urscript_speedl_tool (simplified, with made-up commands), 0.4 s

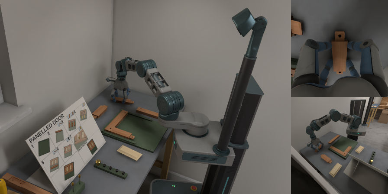R -85 1025 1671, 0 100 0, 82 0 58, 68, tips 0 -43 157, 44 0 157, 0 44 157, -43 0 157. Base. Camera 1850, 5 51 86, 100 -10 0

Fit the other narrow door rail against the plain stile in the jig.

speedl(in_tool([-0.001, 0.000, -0.025, 0.00, 0.00, -0.02]), a=5)
rq_move(175)
set_thumb([0.000, 0.012, -0.005])
set_index([-0.024, 0.000, -0.007])
set_middle([0.000, -0.024, -0.007])
set_ring([0.025, 0.000, -0.007])
set_base([0.000, 0.000, 0.000])
